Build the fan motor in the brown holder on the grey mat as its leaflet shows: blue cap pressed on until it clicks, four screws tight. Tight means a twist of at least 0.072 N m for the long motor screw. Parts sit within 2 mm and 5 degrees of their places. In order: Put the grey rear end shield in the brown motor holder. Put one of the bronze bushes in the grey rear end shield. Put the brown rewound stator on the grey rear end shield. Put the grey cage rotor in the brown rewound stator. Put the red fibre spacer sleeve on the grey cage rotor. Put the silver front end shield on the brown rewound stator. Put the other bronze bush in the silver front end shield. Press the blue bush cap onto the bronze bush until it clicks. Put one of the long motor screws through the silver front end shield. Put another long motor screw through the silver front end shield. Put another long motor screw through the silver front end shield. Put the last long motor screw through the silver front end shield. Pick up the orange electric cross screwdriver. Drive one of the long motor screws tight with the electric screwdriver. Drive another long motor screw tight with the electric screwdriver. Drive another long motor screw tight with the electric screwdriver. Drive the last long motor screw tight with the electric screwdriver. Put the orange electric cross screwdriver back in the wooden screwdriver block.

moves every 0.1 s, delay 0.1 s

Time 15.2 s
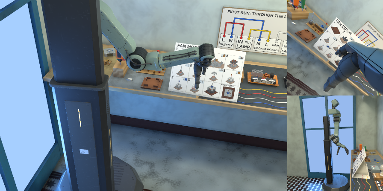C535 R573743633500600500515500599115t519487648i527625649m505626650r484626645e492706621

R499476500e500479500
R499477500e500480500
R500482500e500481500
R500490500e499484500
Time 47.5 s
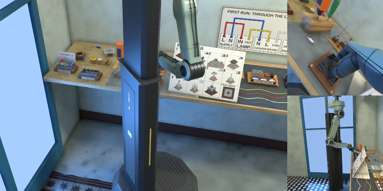C535 R516787700500600504490496599002t519540648i522569650m508554576r487551567e557704594

R500500500t502510497i502491497
Rt501503499i501497499
Rt500499500i499500500
Ri499500500
Rt500499500i500501500
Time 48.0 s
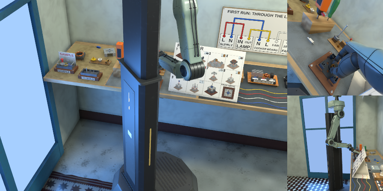C535 R516787700500600504490496599004t519539648i522570650m508554576r487551567e557704594

hold
Rt500497500i500503500
Rt500493500i498509499m500499503r500499504
Rt500493500m500499504r500499506
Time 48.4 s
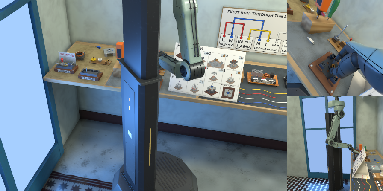C535 R516787700500600504490496599006t519538649i522572650m508554576r487551567e557704594

Rt500496500i499506500m500499509r500499507
Rt501500500m500500506r500499507
Rm500501505r500499506
R500499500t500501500i500499500m500500503r500499504
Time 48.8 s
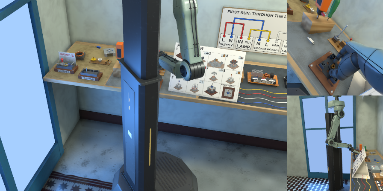C535 R516787700500600504490496599016t519532649i520580650m508553584r487550575e557704594

R500492500m500500503r500499502
R500483500
R500472500m500500502
R500464500
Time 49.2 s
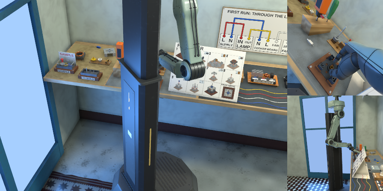C535 R516783700500600504490496599015t519532649i520580650m508553587r487548579e558703593

R500461500m500500502
R500463500
R500472500
R499481500
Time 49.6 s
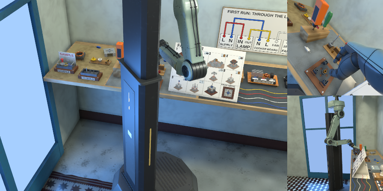C535 R516767700500600504490496599015t519532649i520580650m508553589r487548579e559702590

R499490500
hold
hold
hold
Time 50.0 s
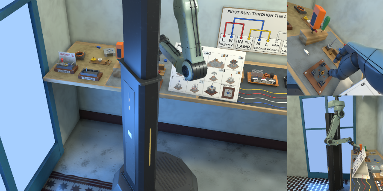C535 R516762700500600504490496599015t519532649i520580650m508553590r487548579e559702590

hold
B499500501
B494500506
B486500514
B479499526
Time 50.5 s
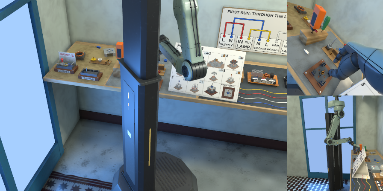C535 R516762700500600504490496599015t519532649i520580650m508553590r487548579e558702589

B472499538
B465498545
R500500498 B459497551
B454496556
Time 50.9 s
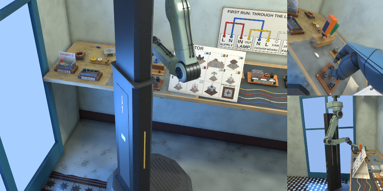C535 R500762694500600504483496598015t519532649i520580650m508553590r487548579e549702586

B449496559
B445495560
B441494562
B439494562
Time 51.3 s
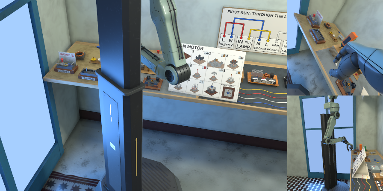C535 R469762678499600504468496594015t519532649i520580650m508553590r487548579e536702581

B437494560
B437494560
B437494558
B438494555
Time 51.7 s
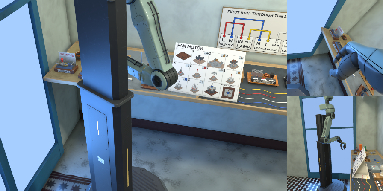C535 R436762653499600504450496586015t519532649i520580650m508553590r487548579e520702571

B440495552
B443495549
B447496547
B452496542
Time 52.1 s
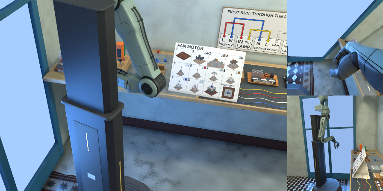C535 R409762623498600504435496576015t519532649i520580650m508553590r487548579e507702557

B456497537
R500500502 B462497531
B469498525
B475498518
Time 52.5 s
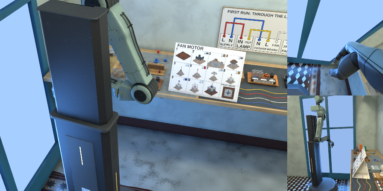C535 R393762598498600503426496567015t519532649i520580650m508553590r487548579e499702546

R500500502 B482498511
B489498504
B497499501
B505499505
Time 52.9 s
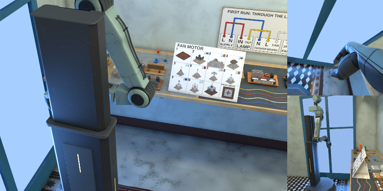C535 R388762588498600503422496563015t519532649i520580650m508553590r487548579e496702540

B514499517
B523499532
B532500546
B539501556
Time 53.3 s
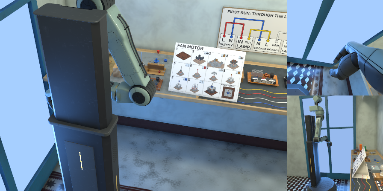C535 R389762592497600503421496562015t519532649i520580650m508553590r487548579e498702546

B545502563
R499500500 B550503568
B555504571
B557505572
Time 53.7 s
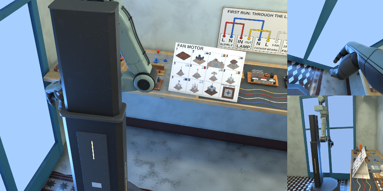C535 R387762601497600503413496549015t519532649i520580650m508553590r487548579e501702573

B558505572
B558505569
B555505565
B552505560
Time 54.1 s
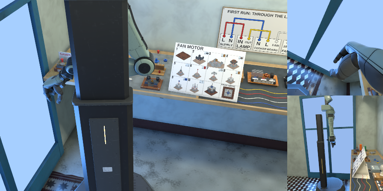C535 R381762612496600502405496530015t519532649i520580650m508553590r487548579e499702608

B547505553
B540504544
B533503533
R501500499 B525503524
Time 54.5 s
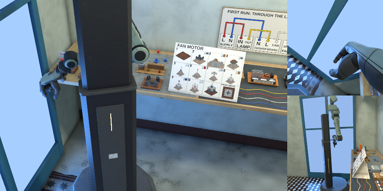C535 R375762620496600501401496514015t519532649i520580650m508553590r487548579e492702636

B516503515
B507502505
hold
hold
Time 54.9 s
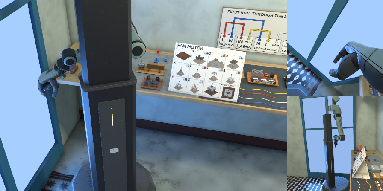C535 R373762624496600501400496508015t519532649i520580650m508553590r487548579e489702645

hold
hold
hold
R500502500 B500500500
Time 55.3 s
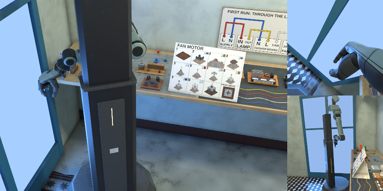C535 R373762624496600501400496509015t519532649i520580650m508553590r487548579e489702645

R500508499e500508500
R500516500e500517500
R500521500e500521500
R500522500e500520500
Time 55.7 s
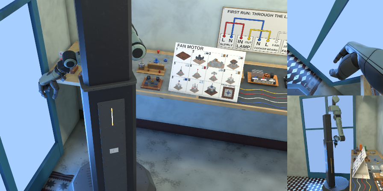C535 R373766624496600501400496509015t519532649i520580650m508553590r487548579e489705645

R500520500e500520500
R500513500e500517500
hold
hold
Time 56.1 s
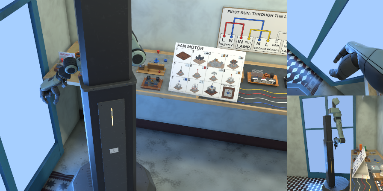C535 R373774624496600501400496509015t519532649i520580650m508553590r487548579e489714645

hold
hold
hold
R498493501t500497500i499503500
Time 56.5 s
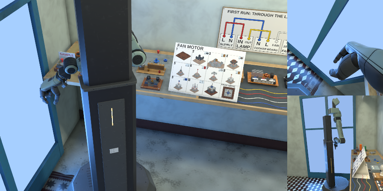C535 R373774624496600501400496509015t519532649i520580650m508553590r487548579e489714645

R495484502t500494500i499506500
R491474505500501500500t500491500i499509500
R489466509500503500500t500490500i499510500
R487461515500504500500t500489500i500511500
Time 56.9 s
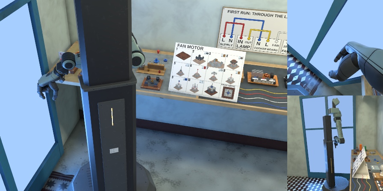C535 R370765626496600501401496510026t519525649i519587650m508553590r487548579e488715643

R486460523500506500500t500489500i500511500
R488463531500508499500t500488500i500511500
R489468538500510499500t500489500i500511500
R491474543500512499500t500489500i500511500
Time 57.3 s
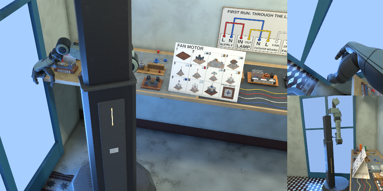C535 R365749637496600501402496520047t519511649i519601650m508553590r487548579e481718635

R493479547501513499500
R494485549501513500500
R496489551500514500500t500498500
R497494552500515499500
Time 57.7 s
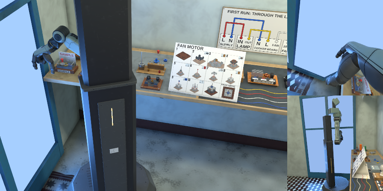C535 R362740657496600500408496538060t519502649i519610650m508553590r487548579e469722627

R498497552501515499500
R499499552501515499500
R500502552501515499500
R502504552501514499500
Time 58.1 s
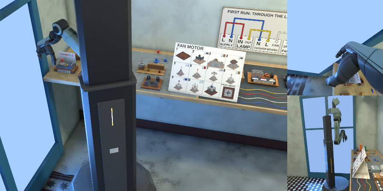C535 R362739680498600500419498558061t519501649i519610650m508553590r487548579e456725627

R502506552501514500500
R503508552501515500500
R504509552501515499500
R504510551501515499500
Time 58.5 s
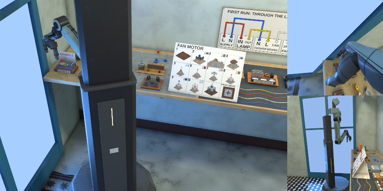C535 R363741703498600500433499574061t519501649i519610650m508553590r487548579e446726633

R504512551501514500500
R505513550501514500500
R506514550501514499500
R507515550501514499500
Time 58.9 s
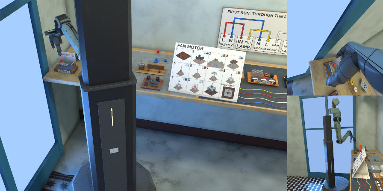C535 R365746725499600500450499587061t519501649i519610650m508553590r487548579e437725641

R508516549501515500500
R508517548501514500500
R509519548501514500500
R510520547501514500500
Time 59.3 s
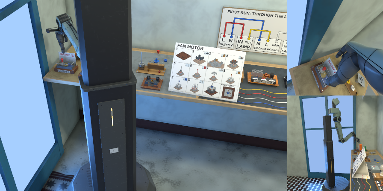C535 R369754747499600499469500595061t519501649i519610650m508553590r487548579e431723652

R511521547501513499500
R512522546501513499500
R513524544501513500500
R516526541501512500500
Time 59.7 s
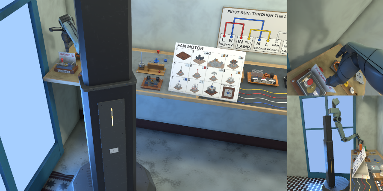C535 R374763767500600499489501599061t519501649i519610650m508553590r487548579e426720664

R519529538501511499500
R519528531502509499500
R519524522502507500500
R517519512502505500500
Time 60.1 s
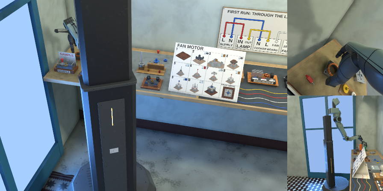C535 R383774782500600498504502600061t519501649i519610650m508553590r487548579e423715675

R512513505
R507508501
hold
hold
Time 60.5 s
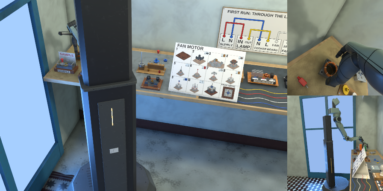C535 R387779785500600500507500600061t519501649i519610650m508553590r487548579e425715676

hold
R502504499
R504508498
R503510498
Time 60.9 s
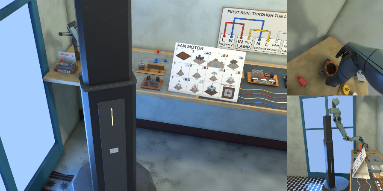C535 R388780785500600500507500600061t519501649i519610650m508553590r487548579e425715676

R501510499
R500512500
R500514501
R500513500
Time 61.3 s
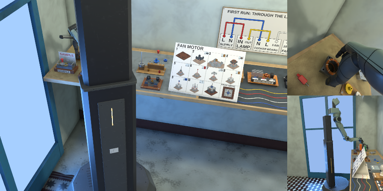C535 R388785784500600500507500600061t519501649i519610650m508553590r487548579e425715676

R500511500
R500506500
hold
hold
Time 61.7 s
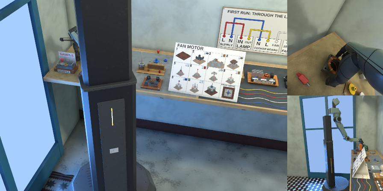C535 R388789784500600500507500600061t519501649i519610650m508553590r487548579e425714677

Rt500502500
Rt500505500i500496500
hold
Rt500505500
Rt500505500i500496500
hold
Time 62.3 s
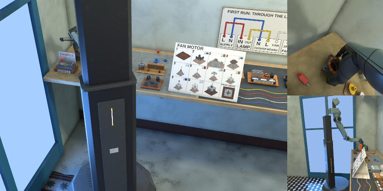C535 R388789784500600500507500600055t519506649i519607650m508553590r487548579e425714677

Rt500504500i500496500
Rt500504500i500496500
Rt500504500i500496500
Rt500499500i500496500
Rt500505500i500496500
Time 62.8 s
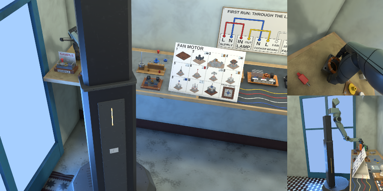C535 R388789784500600500507500600047t519511649i519601650m508553590r487548579e425714677

Rt501517499i502484499m500499497r500500498
Rt502529496i503474496m500499496r500500496
Rt502532495i503470495
Rt502533494i503468494m500500496r500500496
Rm500500496r500500497
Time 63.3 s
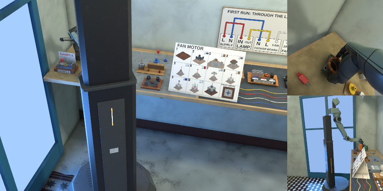C535 R388789784500600500507500600043t519513649i519599650m508552586r487548575e425714677

Rm500500496r500500497
Rm500500496r500501497
hold
Rm500500496r500501497
